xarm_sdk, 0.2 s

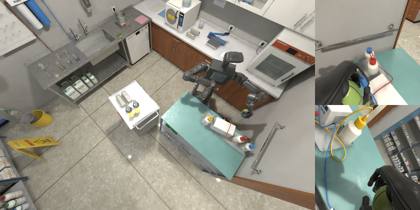R 380 -106 180, -8 -25 -96, 100 1 -9, 14, tips 17 25 106, 18 65 107, 7 43 74, -10 40 65, -21 39 59. L 553 301 348, 40 -31 -87, -36 -92 16, 0, tips 16 -38 105, 19 -53 108, 7 -45 63, -10 -43 56, -22 -41 51. Base. Camera 1235 -370 1513, -38 -14 -91, -37 93 1
right.set_servo_cartesian([380.2, -105.6, 180.3, -174.7, 14.5, 92.2])
right.set_gripper_position(124)
right.move_thumb(16.8, 25.2, 105.9)
right.move_index(17.6, 65.2, 106.8)
right.move_middle(6.5, 43.2, 73.7)
right.move_ring(-9.9, 40.3, 65.4)
right.move_little(-21.4, 38.9, 59.2)
left.set_servo_cartesian([553.4, 300.6, 347.6, 169.5, -28.2, -16.2])
left.set_gripper_position(0)
left.move_thumb(16.0, -37.9, 105.4)
left.move_index(18.9, -53.0, 108.0)
left.move_middle(6.8, -45.1, 62.6)
left.move_ring(-10.5, -42.8, 55.7)
left.move_little(-21.9, -41.5, 50.7)
base.move(0.0, 0.0, 0.0)

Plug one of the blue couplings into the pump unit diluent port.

right.set_servo_cartesian([359.6, -111.8, 157.8, -171.4, 17.3, 85.0])
right.set_gripper_position(126)
right.move_thumb(17.0, 25.6, 106.1)
right.move_index(16.6, 67.2, 107.8)
right.move_middle(6.5, 43.2, 74.7)
right.move_ring(-9.9, 40.3, 66.8)
right.move_little(-21.4, 38.9, 60.2)
left.set_servo_cartesian([553.1, 300.6, 348.0, 169.5, -28.2, -16.2])
left.move_thumb(19.0, -50.9, 98.5)
left.move_index(22.1, -39.2, 99.3)
left.move_middle(6.8, -45.3, 63.3)
left.move_ring(-10.7, -43.0, 55.3)
left.move_little(-21.2, -41.5, 51.5)
base.move(0.1, 0.0, 0.0)
